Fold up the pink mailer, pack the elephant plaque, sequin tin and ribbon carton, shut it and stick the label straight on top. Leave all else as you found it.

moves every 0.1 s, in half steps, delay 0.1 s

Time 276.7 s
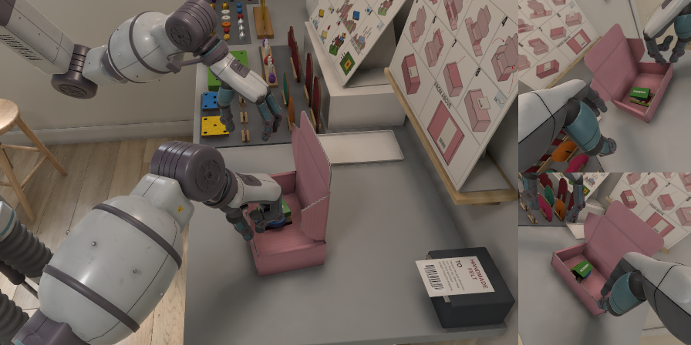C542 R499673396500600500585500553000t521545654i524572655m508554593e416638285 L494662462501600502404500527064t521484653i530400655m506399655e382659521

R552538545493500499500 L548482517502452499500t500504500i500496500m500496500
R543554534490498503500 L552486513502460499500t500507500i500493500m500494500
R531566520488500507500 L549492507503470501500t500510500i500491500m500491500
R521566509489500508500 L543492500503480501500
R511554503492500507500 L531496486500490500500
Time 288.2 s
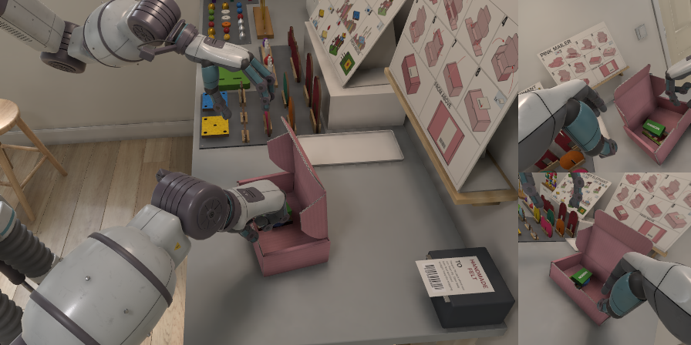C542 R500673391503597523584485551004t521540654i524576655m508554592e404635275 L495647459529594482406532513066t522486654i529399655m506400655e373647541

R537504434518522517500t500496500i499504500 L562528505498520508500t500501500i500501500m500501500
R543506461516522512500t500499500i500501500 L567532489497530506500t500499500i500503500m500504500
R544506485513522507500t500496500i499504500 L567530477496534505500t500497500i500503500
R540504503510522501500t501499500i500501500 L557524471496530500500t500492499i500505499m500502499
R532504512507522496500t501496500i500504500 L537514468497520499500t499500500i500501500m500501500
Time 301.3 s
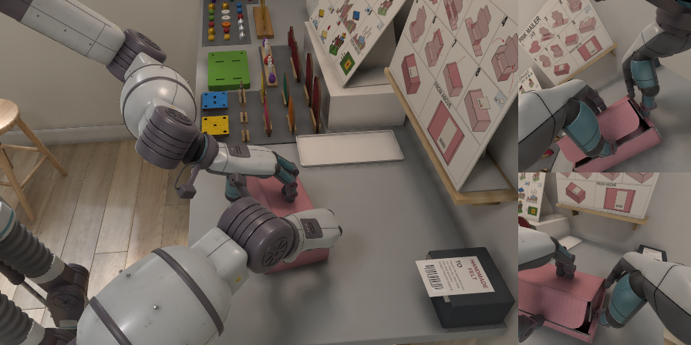C542 R520679391488591541596500527033t521520653i522594654m508554590e416638286 L503671411521597508407523472071t521486653i530395655m506395655e427643507

L532512512485500519500e506492511
L532514512485500522500m500502500e507490510
L528518510486500521500t501496500i500501500
L519522506490500519500
L508528502493500513500m500504501
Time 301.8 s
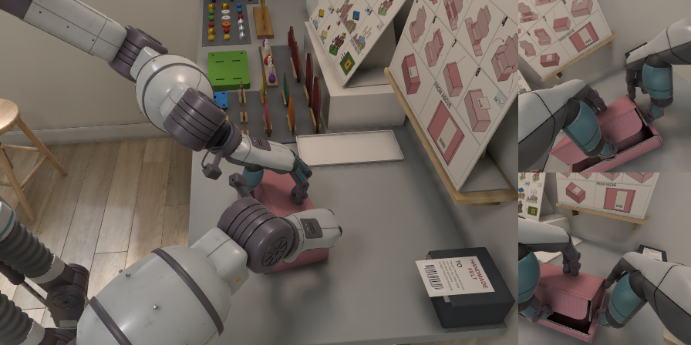C542 R520679391488591541596500527033t521520653i522594654m508554590e416638286 L509673413506600498404505471073t522488653i530396655m506393654e428641508

L498534501m500505501
L496534500
L500528500
Lm500505502
Lt500491499
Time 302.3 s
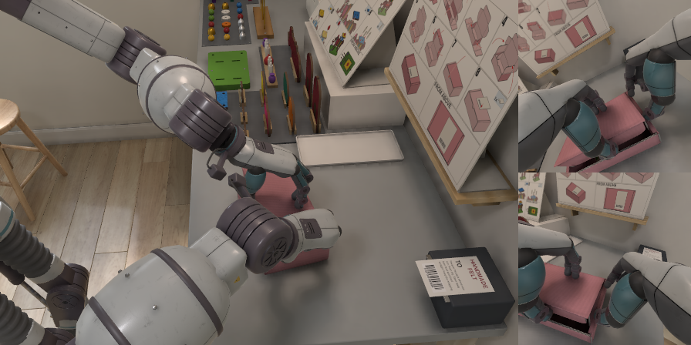C542 R520679391488591541596500527033t521521653i522595655m508554590e416638286 L508675413505600498404504471075t522491653i530396655m506394653e427642508

L505504502500500500500m500506502
Lt500490499
Li500499500
Lt499491500
hold
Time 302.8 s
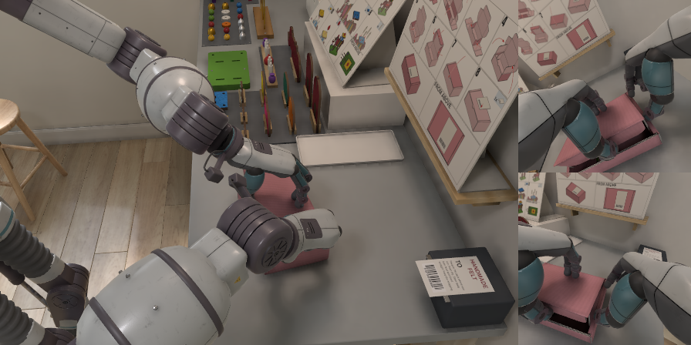C542 R520679391488590541596500527033t522520653i522594654m508554590e416638286 L508675413507600499404507471073t522489653i530396655m506395655e427643508

Lt499490500
L504504500500500500500m500506500
hold
hold
L506506503
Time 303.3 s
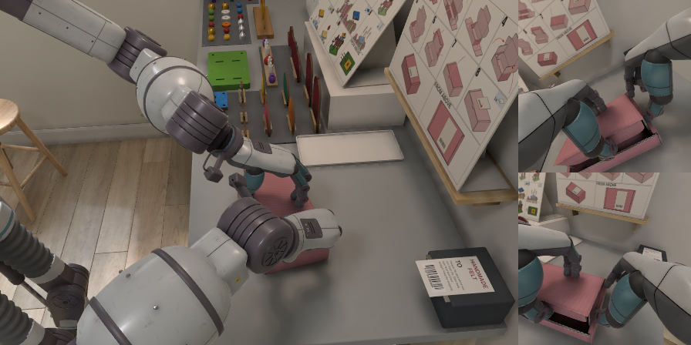C542 R520679391488591541596500527033t521520653i522594654m508554590e416638286 L508674413508600499404507472071t521488653i530396655m506397655e427643508

Lt500492500i500499499m500502499
Lt500495501i500496500m500499500
Lt500496501m501498499
Lt500497500i500498500m501497499
Lm500497499
Lt500497500m500497500
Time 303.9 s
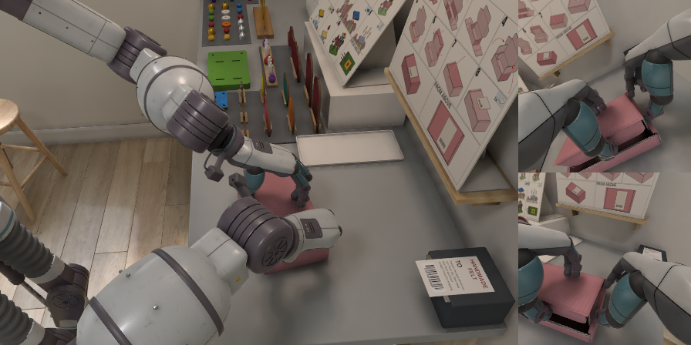C542 R520679391488591541596500527033t521520653i522594654m508554590e416638286 L508674413507600499404506472075t521490654i530392655m506395654e427642508

hold
Lm500499500
hold
hold
L504520503499500503500t499496500
